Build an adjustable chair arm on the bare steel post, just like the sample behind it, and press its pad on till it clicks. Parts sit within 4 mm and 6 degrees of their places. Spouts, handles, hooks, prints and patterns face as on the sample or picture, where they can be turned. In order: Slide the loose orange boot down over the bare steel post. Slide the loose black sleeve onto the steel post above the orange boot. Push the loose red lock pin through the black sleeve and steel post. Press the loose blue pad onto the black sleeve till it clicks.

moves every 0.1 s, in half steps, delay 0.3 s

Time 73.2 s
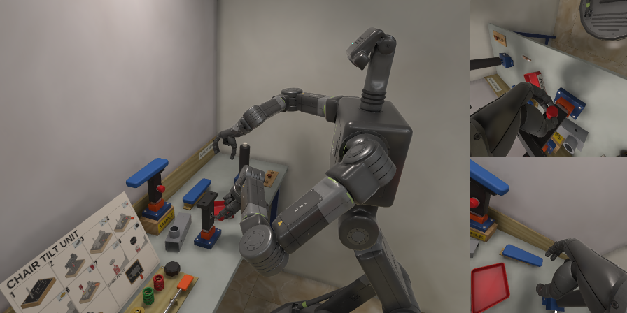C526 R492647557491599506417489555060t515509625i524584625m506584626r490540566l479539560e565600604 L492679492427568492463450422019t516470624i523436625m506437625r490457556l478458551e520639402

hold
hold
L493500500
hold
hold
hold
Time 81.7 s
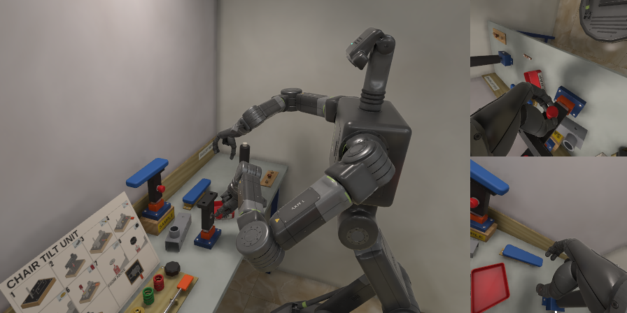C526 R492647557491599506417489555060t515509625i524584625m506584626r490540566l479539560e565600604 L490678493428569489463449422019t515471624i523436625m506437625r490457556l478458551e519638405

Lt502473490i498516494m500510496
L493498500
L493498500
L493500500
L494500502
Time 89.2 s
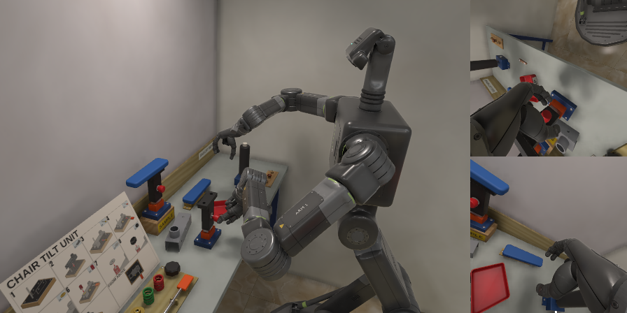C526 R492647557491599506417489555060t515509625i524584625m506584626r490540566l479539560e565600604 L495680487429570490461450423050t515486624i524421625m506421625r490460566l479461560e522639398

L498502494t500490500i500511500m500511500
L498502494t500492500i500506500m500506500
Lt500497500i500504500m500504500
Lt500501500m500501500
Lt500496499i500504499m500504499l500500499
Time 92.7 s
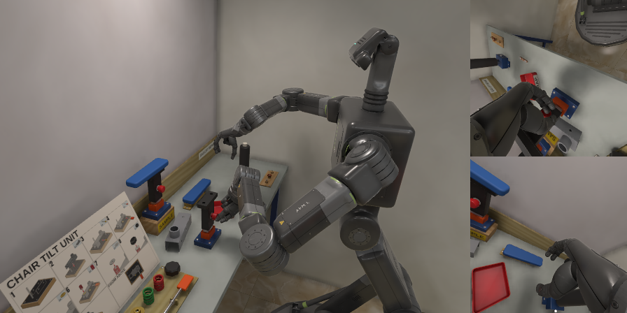C526 R492647557490599506417489555060t515509625i524584625m506584626r490540566l479539560e565600604 L491680488431571490459450424009t515466624i524441625m506442624r490460566l479461560e519638401

hold
hold
R484512499506498495500t500497500i500503500m500503500 L512490499501500502500
R468524496513496488500t500491500i500509500m500509500 L538484498498504501500m499498501
R454536494522494482500t500488500i500512500m500512500 L571486496496512498500m500500499
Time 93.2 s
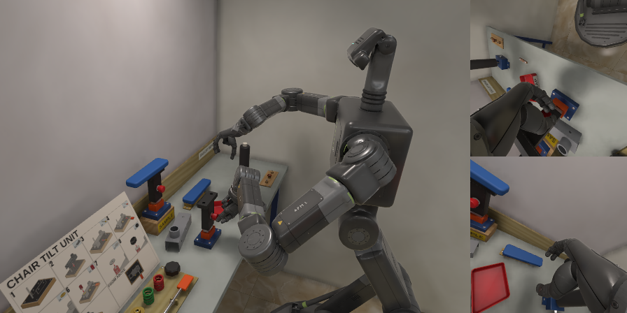C526 R492647557491599506417489555060t515509625i524584625m506584626r490540566l479539560e565600604 L492680489431572490459450424011t515466624i524441625m506439627r490460566l479461560e519638401

R447542491525492480500 L593490495493520497500m501503497
R446546490528492480500 L605494496492528499500m501503498
R446546490529492479500 L605498498490532500500
R444548491530492481500 L597504502489534498500
R440550492530492481500e440512423 L592508505487536499500
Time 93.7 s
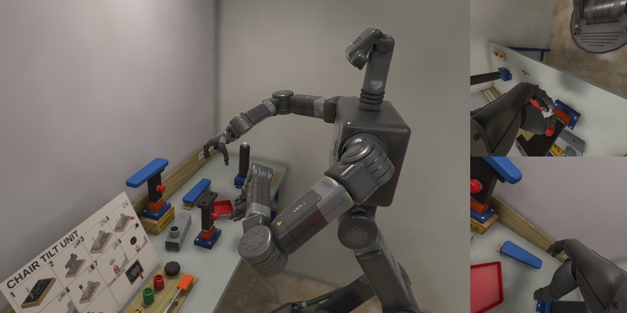C526 R482655557503598521414492550084t515497625i524597625m506596626r490540566l479539560e555601597 L505678489431572495451448430011t515466624i524441625m506439626r490460566l479461560e520639400

R441552493530492481500e442512416 L586512507487536499500
R443550492530490481500 L582512508488536501500
R444552491532490482500 L576512507490534500500
R445554493530490483500 L571512506490532500500
R452558498527492486500 L558512505491526501500
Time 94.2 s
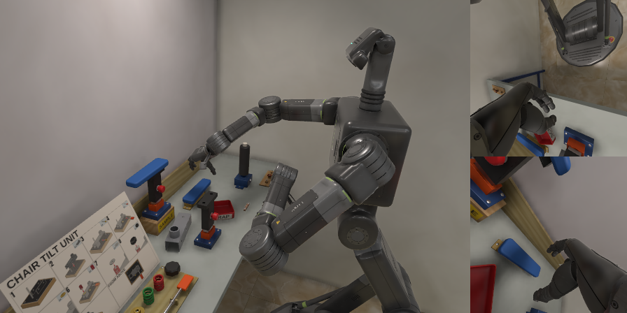C526 R468667556518587545409496542085t515497625i524597625m506597626r490540566l479539560e540605579 L528680490431572509433442453010t515466624i524441625m506440626r490460566l479461560e521641405

R464562504522494489500 L545508504494520502500
R481554508515496494500 L527504503496512501500
R495542511
R501522509
R504508505
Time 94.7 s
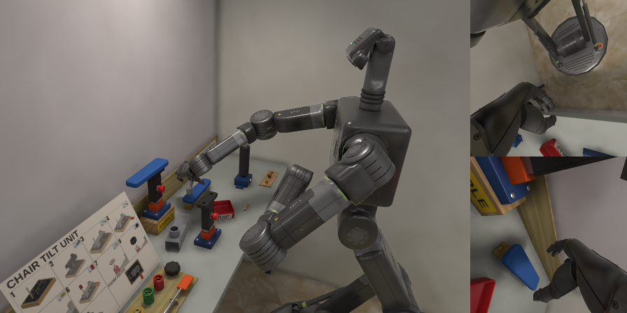C526 R457681556525572565407500536085t515497625i524597625m506597626r490540566l479539560e531613555 L543683492434572519426439474010t515466624i524441625m506440626r490460566l479461560e522645413

hold
L500498500
hold
hold
hold
hold
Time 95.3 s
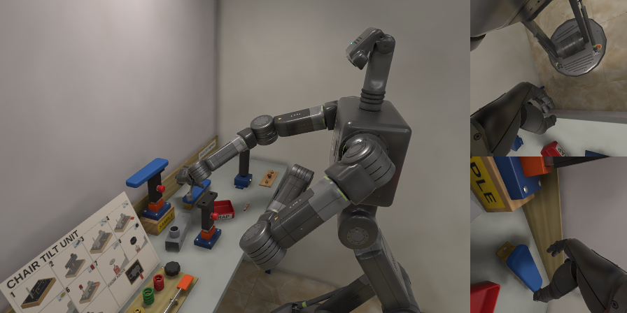C526 R457686558525571566407500535085t515497625i524597625m506597626r490540566l479539560e531617551 L543683492434573519425439475010t515466624i524441625m506440626r490460566l479461560e522645413

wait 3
R505514506t500504500i499495500m500495500
R507530513
R510544517i500495500m500495500
R509542516t500503500i500495500m500495500
R511540515t500503500
R508534511500498500500t500503500m500498500
R506526508t500501500m500499500
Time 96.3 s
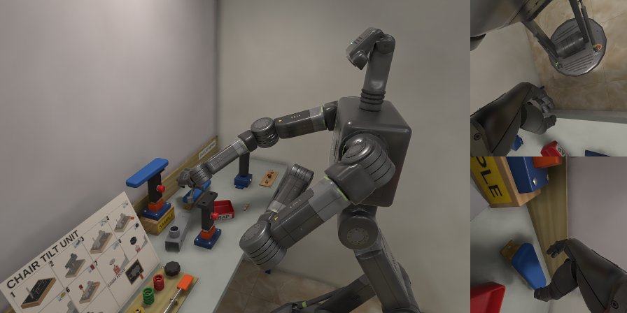C526 R457691560525571566407500536076t515501625i523592625m506592626r490540566l479539560e532620550 L543683492434573519425439475010t515466624i524441625m506440626r490460566l479461560e521645413

R505518506t501508500i500495500m500495499r500500499l500501498
Rt500499500i501500500m500499500r500500501l500500499
Rt500506500i500497500m500498500r500500499l500500499
R501498502t500498500i500503500m500503501r500500501l500500501
Rm500502500
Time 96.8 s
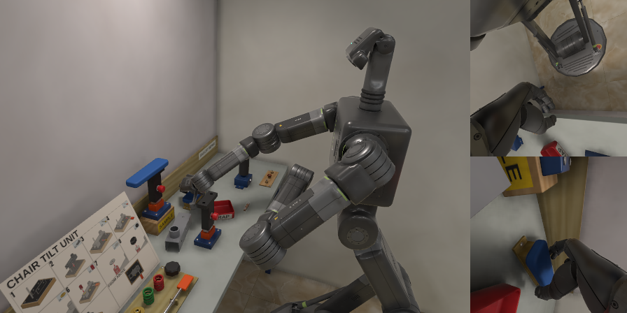C526 R459699562525571566406500535067t515505625i523587625m506587625r490540566l479539560e534625548 L543683492434573519425439475010t515466624i524441625m506440626r490460566l479461560e521645413

hold
Rt500503500i500496500m500495500
Rt500503500m500495500
Ri500496500m500495500
Rt500503500i500495500m500495500
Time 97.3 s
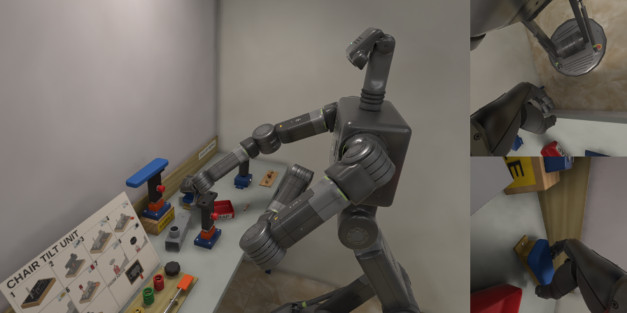C526 R459700563525571566406500535068t515506625i524588626m506588625r490540566l479539560e534626548 L543683492434573519425439475010t515466624i524441625m506440626r490460566l479461560e521645413

Rm500495500
Rt500503500i500495500m500495500
Rt500503500i500495500m500495500
Ri500495500m500499500
Rt500500499i500499500m500499500
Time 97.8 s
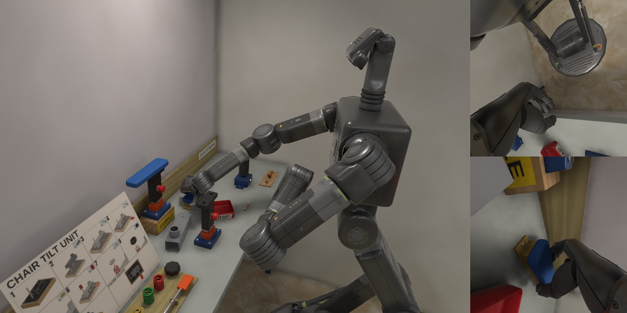C526 R459700563525571566406500535055t515510625i524581626m506580626r490540566l479539560e534626548 L543683492434573519425439475010t515466624i524441625m506440626r490460566l479461560e521645413

Rt500512499i499495499m500494498r500500498l500500499
Rt501524496i499489498m500488496r500500497l500500497
Rt502532493i499484497m500484495r500500497l501500497
Rr500500497
Rt502532492i498483496m499483495r500500497l501501498
Rt502532493r500500497l500500498
Ri498483497r500500497l500500498
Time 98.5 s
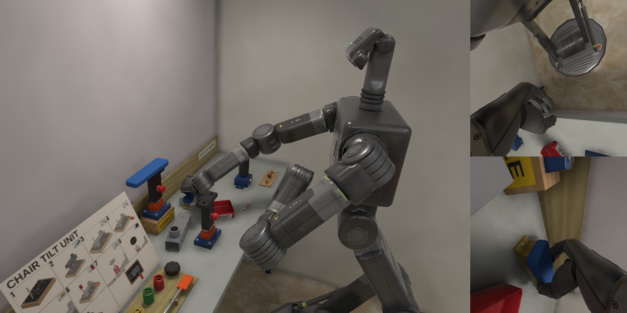C526 R459700563525571566406500535049t516513624i524577625m507576625r490540564l479539557e534626548 L543683492434573519425439475010t515466624i524441625m506440626r490460566l479461560e521645413

Rr500500497l500500498
R503494498
R509474496500496500500r500501498l500501498e495476533
R521452495500490500500e497456568
R540444491500480500500
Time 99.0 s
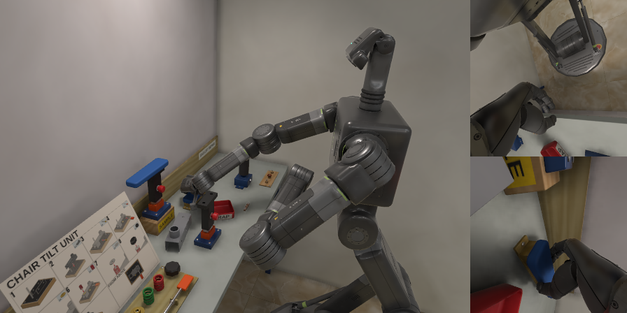C526 R459700563525571566406500535048t516513624i523576625m506576625r491540559l479540554e534626548 L543683492434573519425439475010t515466624i524441625m506440626r490460566l479461560e521645413

R555448487500470500500t500532492r499501499l500501499
R568460485500464500500
R573470485502462499500
R574482483500460497500r500501499e533468573
R573488482500460497500e534472564
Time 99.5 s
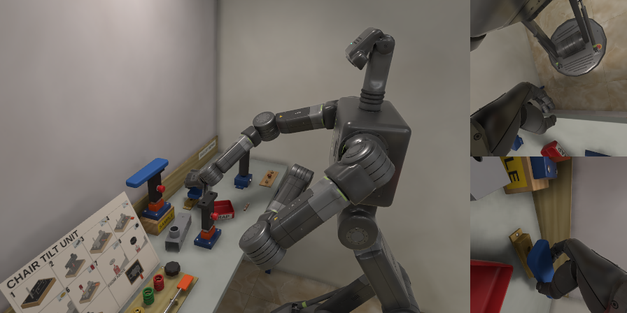C526 R465691561515571569403499522048t516513624i523577626m506576625r490541557l478541552e536617565 L543683492434573520425439475010t515466624i524441625m506440626r490460566l479461560e521645413

R573494482499460498500e535476559
R574496483500460500500
R574498483500460500500
R572498483500460500500
R569498483500460500500
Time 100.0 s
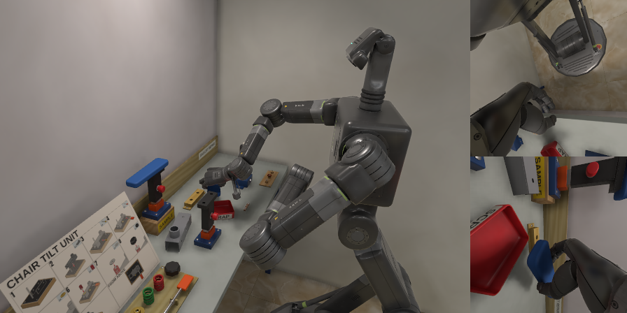C526 R480686557494571571400500492048t515513624i523576626m506576625r490542556l478542551e544609584 L543683492434573519425439475010t515466624i524441625m506440626r490460566l479461560e521645413

R563496482500460500500e551498547
R558494481500460500500e557506545
R553492481500460500500e567510548
R549488482500458500500e566502544
R543484481500458500500e569500541
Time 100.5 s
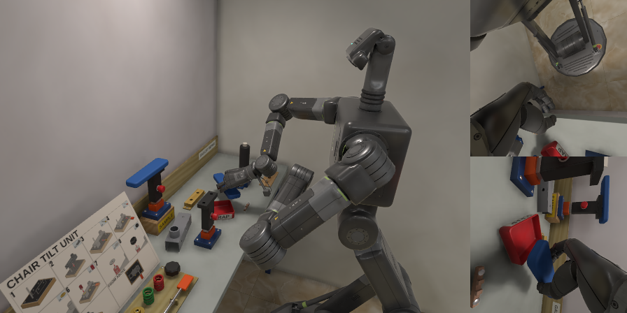C526 R498686552468571563411500455048t515513624i523576626m506576625r490542556l478542551e555607596 L543683492434573519425439475010t515466624i524441625m506440626r490460566l479461560e521645413

R536480479500460500500e560492536
R531480478500460500500
R524476478500460500500e549480527
R518472477500460500500e545480522
R511468477500460500500e536472519
